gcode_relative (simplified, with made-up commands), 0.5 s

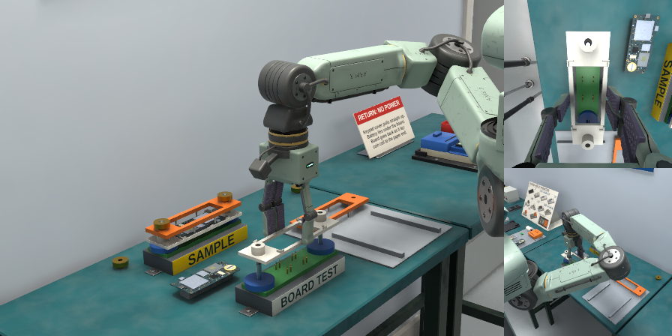R 558 137 107, 0 0 -100, 100 6 0, 58. Base. Camera -220 976 616, 68 -66 -33, -71 -71 -4

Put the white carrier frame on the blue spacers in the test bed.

G91 G1 X0.0 Y0.2 Z-14.9 A0.0 B0.0 C0.0 S51.3
